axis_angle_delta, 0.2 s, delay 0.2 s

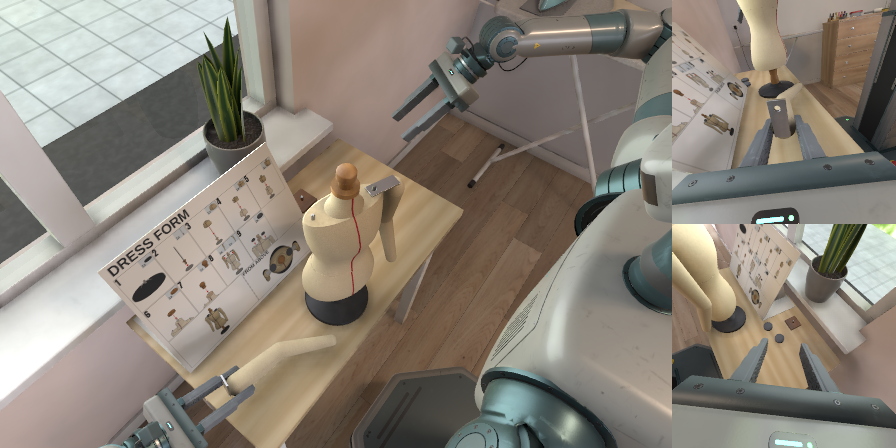R 527 -327 273, 41 53 -74, 79 -62 0, 59. L 472 282 58, -13 -94 -33, -99 14 -1, 39. Base. Camera 194 383 948, 34 -48 -81, -79 -62 4

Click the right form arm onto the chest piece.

right position: 0.0 0.0 0.0
left position: 1.0 -3.0 10.3; rotation: 0.95 -0.32 -0.06 26.9; gripper: 2.9
base: 0.0 0.0 0.0
